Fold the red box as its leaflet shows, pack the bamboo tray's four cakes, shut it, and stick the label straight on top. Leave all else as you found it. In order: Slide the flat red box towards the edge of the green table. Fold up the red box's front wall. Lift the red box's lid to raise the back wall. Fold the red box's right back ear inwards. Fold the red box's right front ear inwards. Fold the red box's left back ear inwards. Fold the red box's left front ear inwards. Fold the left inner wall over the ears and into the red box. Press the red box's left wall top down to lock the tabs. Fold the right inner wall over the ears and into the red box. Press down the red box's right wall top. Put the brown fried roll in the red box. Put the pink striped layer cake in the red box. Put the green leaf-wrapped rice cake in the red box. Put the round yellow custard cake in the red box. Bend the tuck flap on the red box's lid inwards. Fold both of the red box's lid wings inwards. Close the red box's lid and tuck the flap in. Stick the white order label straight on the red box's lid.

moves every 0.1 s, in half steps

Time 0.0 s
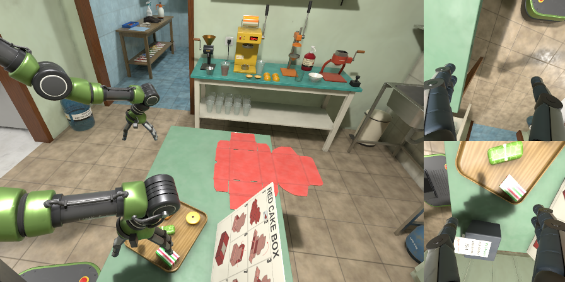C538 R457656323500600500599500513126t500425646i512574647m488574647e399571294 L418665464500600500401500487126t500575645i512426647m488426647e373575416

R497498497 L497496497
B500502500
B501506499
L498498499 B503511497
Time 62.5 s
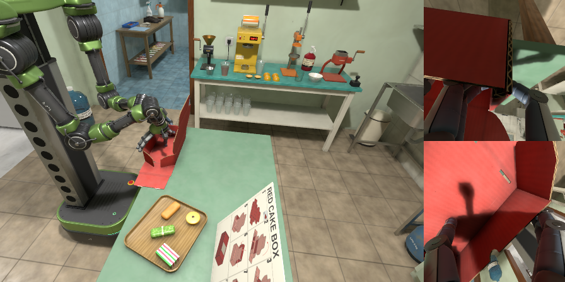C538 R432679465467594488429467438126t500424645i512574646m488574647e359653446 L451681500554583485514509599006t500514642i512490642m488491644e354656543

Rt500508504 L507510503495500502500
Rt500509504 L507506503483500504500
L507504505474500507500
L507498503465500507500t500478488i500510496m500525488
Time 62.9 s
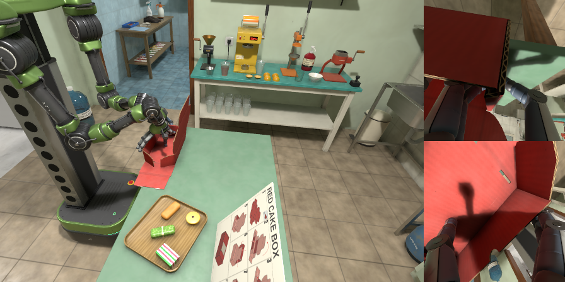C538 R432679465467594488428467438126t500424645i512574646m488574647e359653446 L451681500553583481514514598004t500512642i512492642m488492644e354656544

L507496505463500507500
Rt500509504 L507494503464500505500t500478489i500511495
L506492502468500504500m500527486
L506492502471498503500
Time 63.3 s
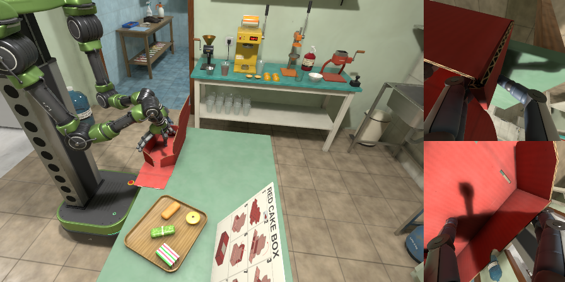C538 R432679465467594489428468438126t500424646i512574646m488574647e359653445 L451681501550580466514532594004t500512642i512492642m488490646e351656546

Rt500510503i500499501 L506490500477498504500t500479489m500529484
hold
Ri500499501
L504490500494500500500
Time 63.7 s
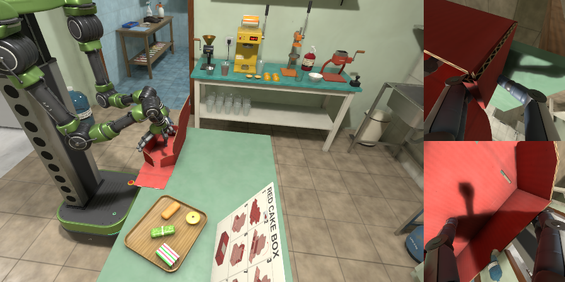C538 R432679465467594489428468438126t500425645i512576646m488574647e359653446 L451681501548578459513540591004t500512642i512492642m488489646e351657547

L504490500494500500500
Ri500497502 L504492500496498499500
L503496497517498496500
Ri500496502 L503502493538498491500
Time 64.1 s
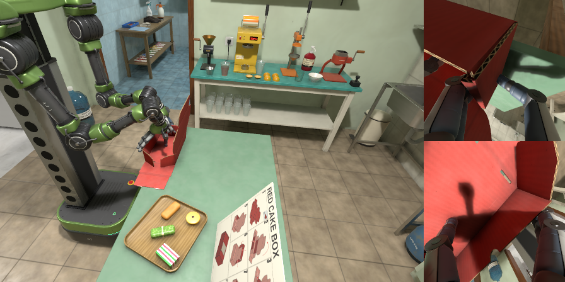C538 R432679465467594488428467438126t500425645i512577646m488574647e359653446 L451681501548577459513540591004t500511642i512492643m488489646e350656547

Ri500495502 L504506491553500491500t500480490m500531483
Rt500510504i500494501 L504512491556500490500
L503512493543500494500
hold
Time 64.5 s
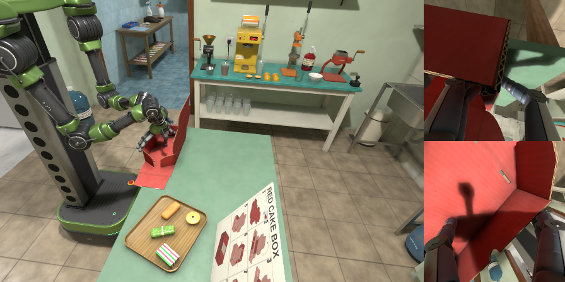C538 R432679465467594488428467438126t500424645i512573647m488574647e359653446 L451681500553583481515513598003t500512642i512492642m488492645e354656544

Rt500511505 Lm500527485
hold
Rt500512505
Ri500499501
Lt500484492i500508496m500521489
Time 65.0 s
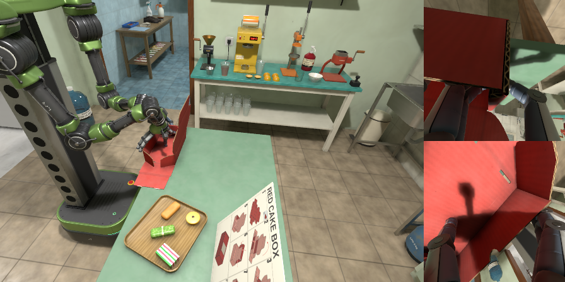C538 R432679465467594488428468438126t500424645i512573647m488574647e359653446 L451681500553583485514508599003t500512642i512492642m488492645e355656543

Ri500499501 L505514498501500503500t500494498i500503499m500507497
Rt500512504 L505516498504500501500t500501500i500499500m500499500
L505518498t500502500i500498500m500498500
Ri500498501 L505514498t500503500i500497500m500497500
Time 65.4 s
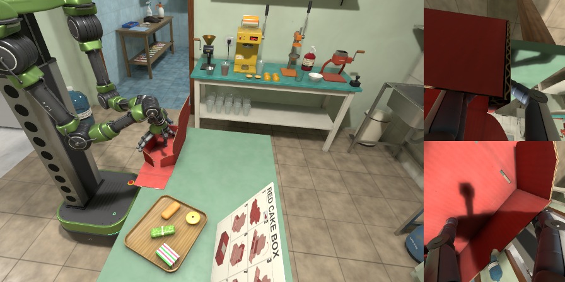C538 R432679465467594488428468438126t500425646i512574647m488574647e359653446 L452683500553584486514507599007t500514642i512490642m488490645e355656543

Rt500512504 L503492497t500504500i500496500m500497500
L501468498t500516502i500483503m500481501
L501436498t500517503i500480504m500478501
L500414500498506499500m500483500
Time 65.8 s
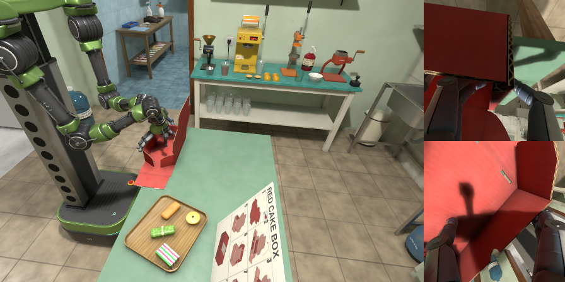C538 R432679465467594489428468438126t500425645i512575646m488574647e359653446 L452680500553584487514507599034t500527644i512477645m488475646e356656542

L499406502487530495500i500491502m500492500
L497414503473560487500i500496501
Ri500496501 L493438501463590479500t500501500
L489460500460608471500t500501500
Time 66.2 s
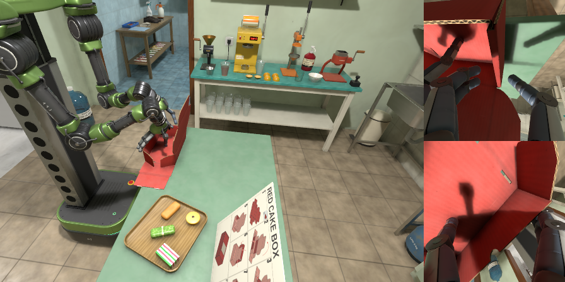C538 R432679465467594489428468438126t500425645i512575646m488574647e359653446 L452667499550579466538516591048t500533645i512468647m488468646e352656546

Rt500511504 L487478495460612465500i500499500
L486486492460608460500m500499500
L487494490459598456500
Ri500498501 L489502489458590453500
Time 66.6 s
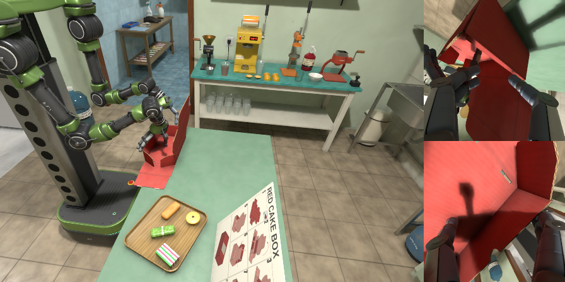C538 R432679465467594489428468438126t500425645i512573646m488574647e359653446 L449664497529561426584520550049t500534645i512467647m488467646e340657552

L491510490461578452500
L498518495470556462500
L501526498480532475500
L500530500
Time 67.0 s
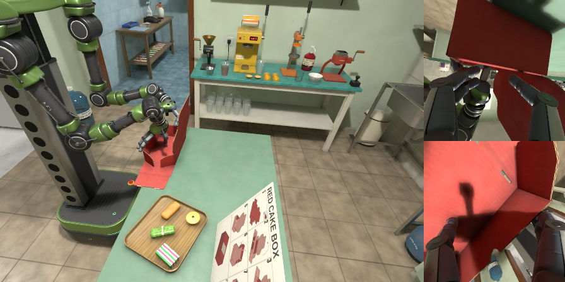C538 R432679465467594489428468438126t500425645i512574646m488574647e359653446 L448666496511543410599507515049t500534645i512467647m488467646e340656551

L498534499
L498534499
L499532497
L498534499
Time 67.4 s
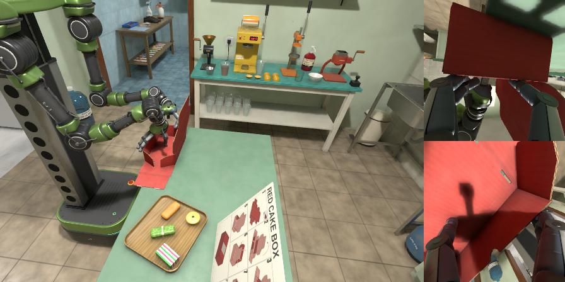C538 R432679465467594488428468438126t500425645i512574647m488574647e359653446 L448669496511540409599503513049t500533645i512467647m488467646e339656551

L498538499
L498538499t500502501
Ri500499501 L498534499
L498518499t500503501
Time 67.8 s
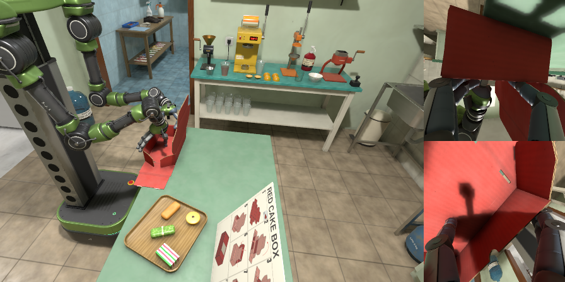C538 R432679465467594488428467439126t500424645i512573647m488574647e359652446 L448670495512540409599502514049t500532645i512466647m488467646e339656551

Rt500513505 L498500499
L498476499t500504501
Rt500513505 L500454500i500501500
L500450500
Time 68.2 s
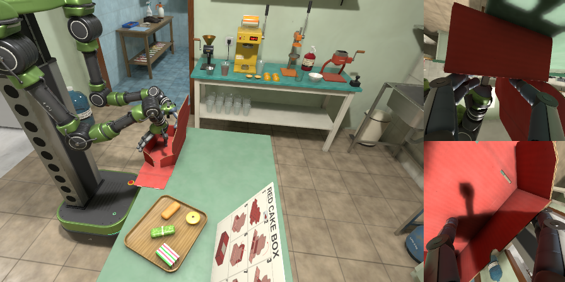C538 R432679465468594488428468438126t500425646i512574647m488574647e359653446 L448668496511541409599504513051t500535646i512467647m488467646e339657551

Lt500500499
Lt500498499
hold
Ri500498500
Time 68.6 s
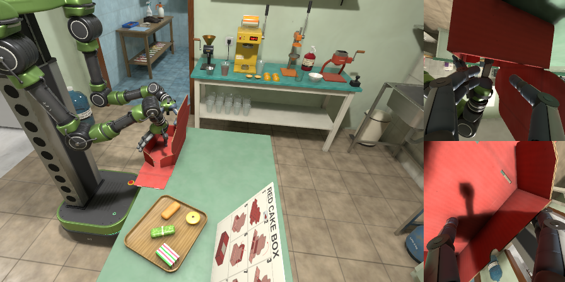C538 R432679465467594488428468438126t500425646i512574647m488574647e359653446 L448663496510540409599505513050t500534645i512467647m488467646e340657551

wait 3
L499500497
L497500497
Rt500511504i500500501
hold
hold
Ri500499500
hold
hold
R494502498t500511501m500493500
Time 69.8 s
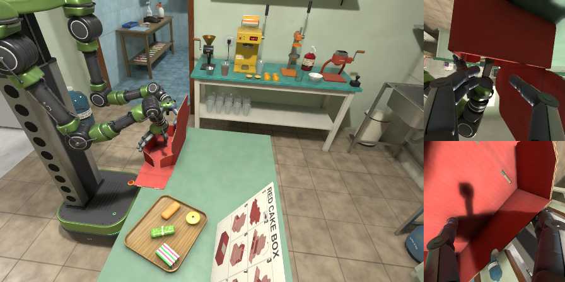C538 R432679465467594489428468438126t500425646i512574647m488574647e359653446 L447663495510540409599505513050t500534645i512467647m488467646e340656551

R497476501t500513500m500488500
R488438491m500489499
R479404477491494505500t500511500m500490499
R479404455486470481500t500510499m500489499
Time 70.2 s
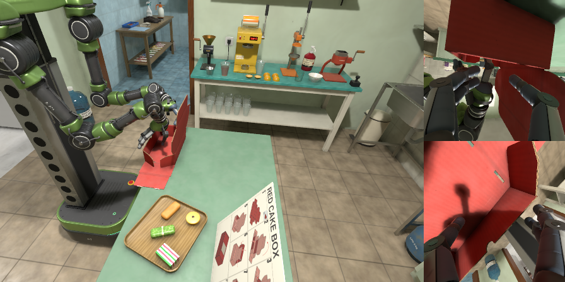C538 R431673464463592485430462439111t500439646i512574647m488560647e363652446 L448663495510541409599505513050t500534645i512467647m488467646e340657551

R488428439476442458500t500511500m500488500 L496498500
R499452426467418444500t500511500m500487500
R506464421462404439500t500507500m500496500
R508464415458396444500t500513499i500487503m500490500
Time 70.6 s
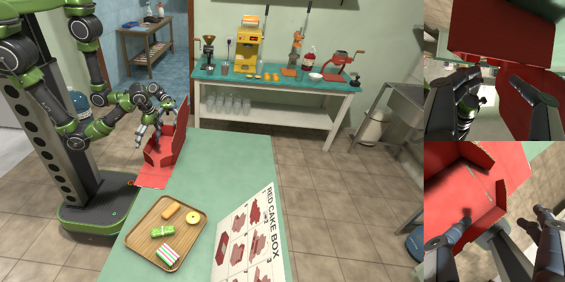C538 R431663453495594465446468422092t500451646i512574647m488547646e354654445 L447663495510540409599505513050t500534645i512467647m488467646e340657551

R507464412455394450500t500502500i500497500m500496500
R506462410452390457500t500503500i500491499m500496500
R504466409450388463500i500493498
R502474408448386468500t500501500i500491499
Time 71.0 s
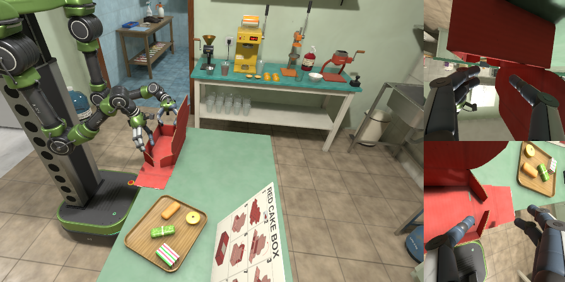C538 R434658439541580455486457411079t500456646i512562647m488543646e339656441 L447663495510540409599505513050t500534645i512467647m488467646e340657551

R501484410445386471500i500489500
R494498412441384474500i500488500
R489510414439384476500i500488500
R479524418440382478500i500489500
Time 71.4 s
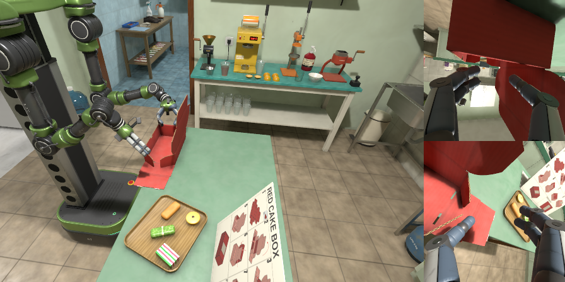C538 R434656425575560470527432432072t500457646i512549647m488542646e326656442 L447663495510540409599505513050t500534645i512467647m488467646e340657551

R470536424442382479500t500513498m500490499 L499498493
R457550429447382481500t500500499i500498500m500499500 L494490455502506501500
R447562434455384482500t500497500i500498500m500502500 L491480410504512501500
R432576443467390480500i500499500 L486474374506518502500
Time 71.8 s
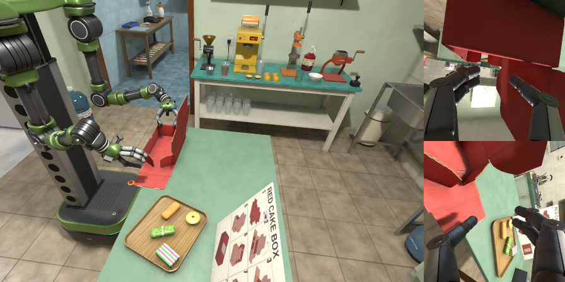C538 R430662415588547507547415478065t500460645i512543647m488540646e322656447 L447662490508541409599505511050t500534645i512467647m488467646e342657551

R424592452477400478500 L485476354506518502500
R416610467488412471500 L484484347501518503500
R418624480497422469500 L482496344498516506500
R426638492501434464500 L482506344493514508500
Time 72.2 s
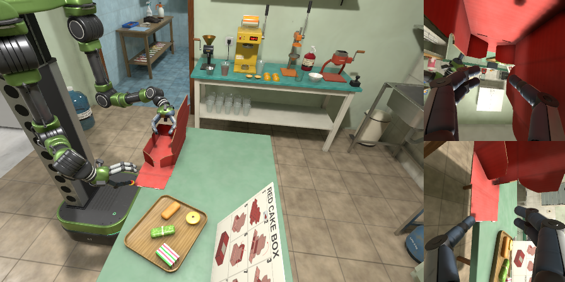C538 R419677409580538546539408508068t500457645i512542647m488542646e325656449 L445660468499543410600507502050t500534645i512467647m488467646e350657548

R442648499505446461500 L482516344493514508500
R473660502506458464500 L485522343493512508500
R499656504506468470500 L486524352493510508500
R511618504504478480500 L488518390
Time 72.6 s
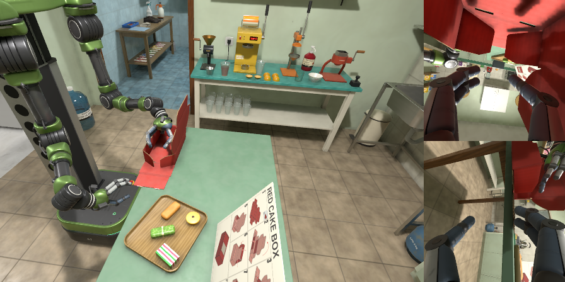C538 R413700409571521567517402512068t500457645i512542647m488542646e329657445 L443662444491539408599511495050t500534645i512467647m488467646e359655541

R509570504 L491510436497504503500
hold
hold
L499498502
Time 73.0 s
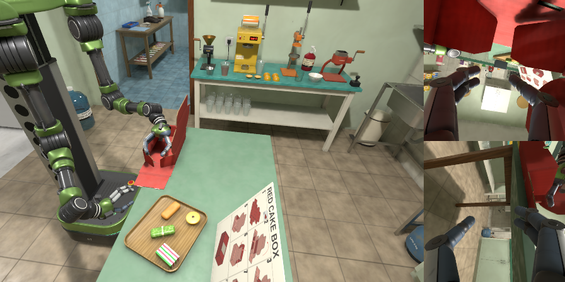C538 R414709409569517571511401512068t500457645i512542647m488542646e332657441 L442664436488538408599512493050t500534645i512467647m488467646e362655538

hold
L499502502
L499518502
L499534504
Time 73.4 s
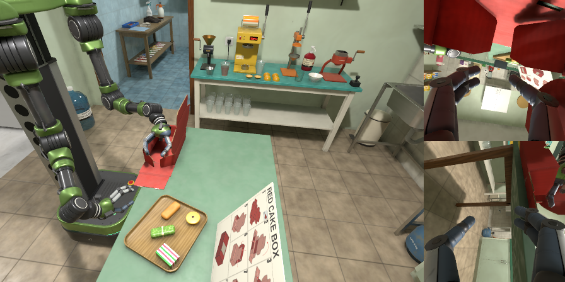C538 R414709409569517571512401512068t500457645i512542647m488542646e332657441 L442664436488538408599512493050t500534645i512467647m488467646e362654538

L499542504
L500538504
L501526509
R503498503 L501514518
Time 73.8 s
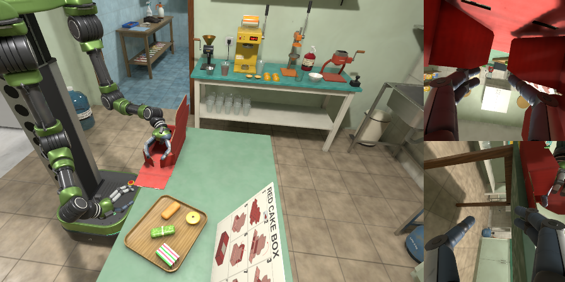C538 R414709409569517571512401512068t500457645i512542647m488542646e332657441 L442670436488537408599512492048t500532645i512467647m488467646e361655539

R531494508 L501510524499500502500
R561490514499500502500 L501510529t500504501
R559480513 L502508527i500499500
R540470507 L502508527t500505501
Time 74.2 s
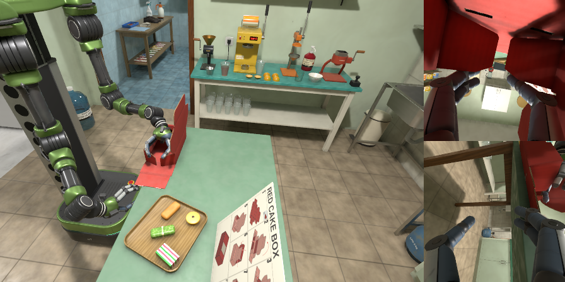C538 R420708411568518571512402512068t500457645i512542647m488542646e333657439 L442670439489537408599512492047t500531645i512468647m488467646e360655540

R518436503503500499500 Lt500506501
R507400503506498496500 L500508515
R506372517510494491500 Lt500507501
R511358537513492490500 Lt500507501
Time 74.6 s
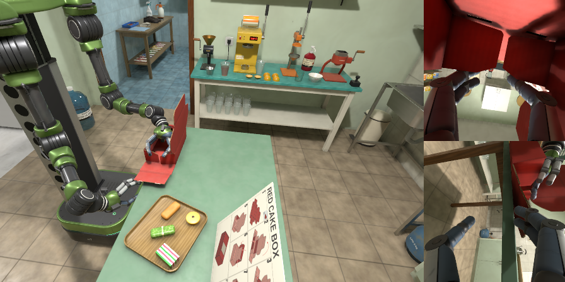C538 R423696411568515572511401510068t500457645i512542647m488542646e333657440 L443670441489537408599512493048t500532646i512468647m488467646e360655541

R526364560515490489500 Lt500507500
R547374577517490490500 Lt500507500
R568394589517490490500i500503500 L499510504501500503500i500499500
R577414593515492489500
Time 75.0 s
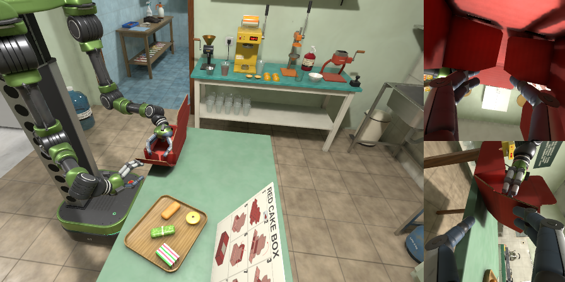C538 R428676421565506576506400503067t500457645i512540647m488542646e332657441 L443670441489537408599511493052t500536645i512467647m488467646e360655541

R563442575512494492500i500504500 Lt500502500i500501500
R532470545 Lt500496500i500504500m500503500
R483510484497502501500i500503500 L496510499t500491499i500507499m500507499
R441548433491506505500i500503500 Lt500490498i500508498m500508499
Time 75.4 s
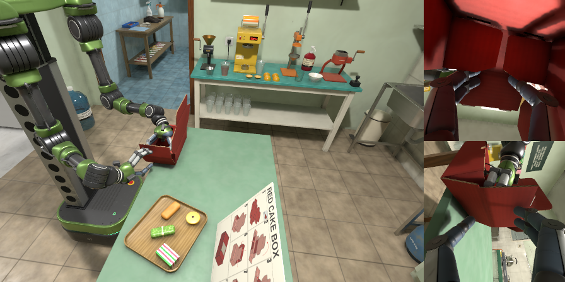C538 R435670430563501577502400499068t500457645i512542646m488542646e333657440 L443670442490537408599511493046t500532645i512469646m488469646e359655541

R422586404486508509500 Lt500494499i500504499m500504499
R425604403485508511500 Lt500499500i500501500m500499500
R448586432488506508500 L496494500t500503501i500499501m500497501
R471554460491504505500 L497482501t500504501i500498501m500497501
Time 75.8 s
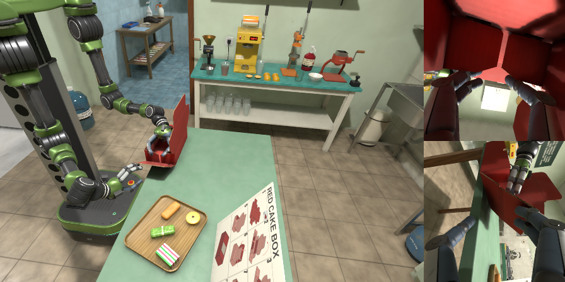C538 R425683416566509574507400505069t500457645i512543646m488542646e333657440 L443670441489537408599512493039t500528644i512471646m488472646e360655541

Ri500499500 L498462506t500504501m500497501
R493508495 L499446514504500500500i500498500
R496502500 L505452547522500498500t500504501i500497500m500496500
Ri500499500 L509470581545502494500m500497500
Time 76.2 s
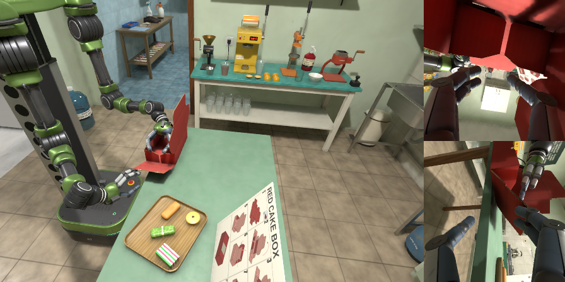C538 R423686413567511574508401507069t500457645i512543646m488542646e333657440 L443664443489540409599512493046t500532645i512469646m488469646e360655541

L515486609563500493500
L516496623572500492500
L518500628578498493500
L517500630580498493500
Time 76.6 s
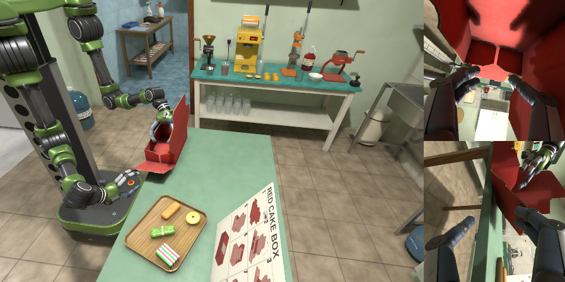C538 R423686414567511574508401507068t500457645i512542646m488542646e332657440 L445664460491568428599510497050t500534646i512467646m488467646e363655541

L515500629580496493500
L513500624578496494500
L509500592558498495500
L506498556
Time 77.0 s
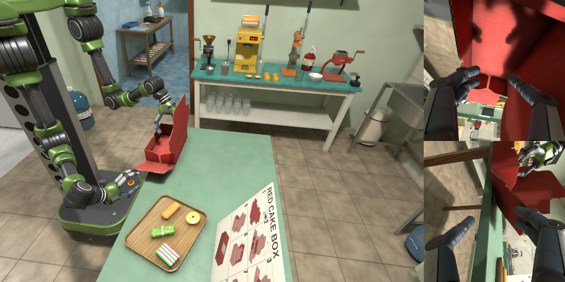C538 R423686414567511574508401507068t500457645i512542646m488542646e332657440 L448665479495591459600507502050t500534646i512467646m488467646e367653538

hold
hold
hold
hold
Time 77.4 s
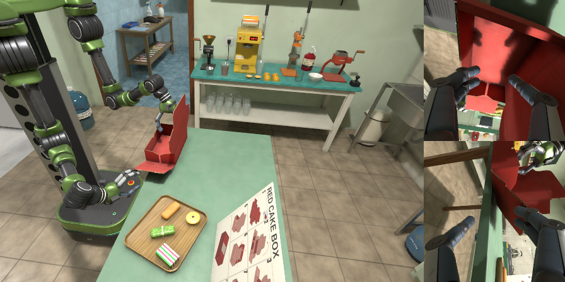C538 R423686414567511574508401507068t500457645i512542646m488542646e332657440 L448665483495594466600506502050t500534646i512467646m488467646e368653538

hold
hold
R497498501 L497498503
R496496500
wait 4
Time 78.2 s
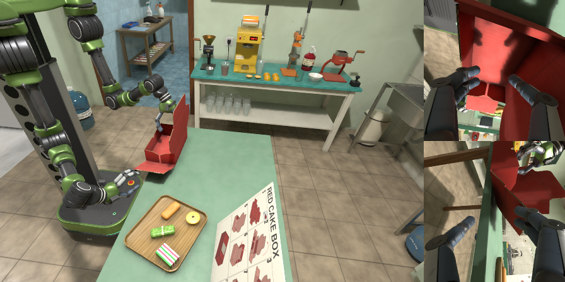C538 R423686413567511574508401507068t500457645i512542646m488542646e332657441 L448664483495594466600506502050t500534646i512467646m488467646e368653538

R498506510500502500500 L505540504502502501500
R500512515500504500500 L510576506503504499500
R500512515500506500500 L510602506
R500508511 L505600504
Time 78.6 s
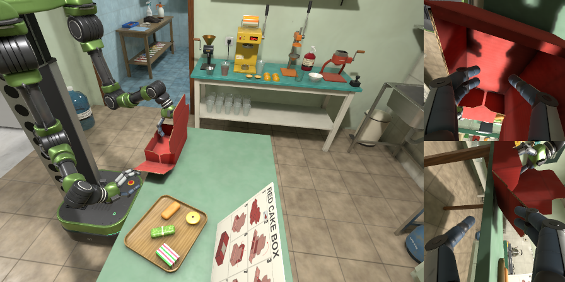C538 R423687415568511572508401507068t500457645i512542646m488542646e331657442 L450675483494594467600506501050t500534646i512467646m488467646e366654539

L501580503
L497562501
R499498502 L497544501
R500492504 L497532501
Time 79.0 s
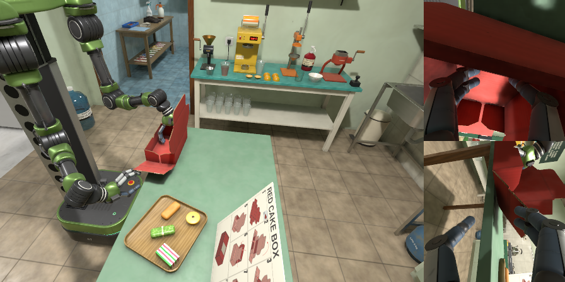C538 R423688415569511572508401507068t500457645i512542646m488542646e331657443 L450684483495594467600506501049t500533645i512467646m488467646e362655541

R502480512503498499500 L497520501
R505466519503496497500
R514444536507496494500 Li500500501
R524428553509494493500
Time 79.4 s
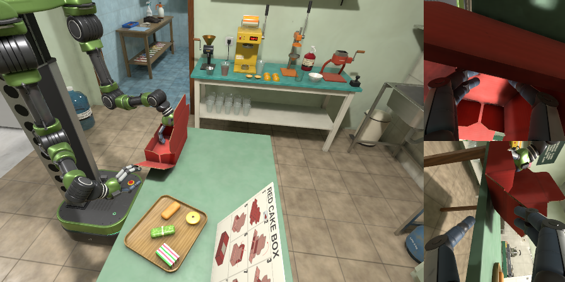C538 R424682419568508573507400505068t500457645i512542646m488542646e330657443 L450684483496594466600505501049t500533645i512467646m488467646e362655541

R541418576513494490500 Lt500502500
R554418597514492491500 Lt500502501
R559432612515488489500 Lt500503501
R557450617512484492500 Li500500502
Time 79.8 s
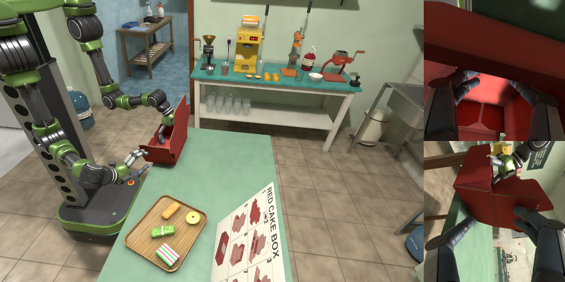C538 R432671433565500576502400498068t500457645i512541646m488542646e329657444 L450684483496594467600505501049t500533645i512467646m488467646e362655541

R546470594493484497500
R538484567469488503500i500501501
R532492543448492507500 Lt500503501
R529496531436496509500
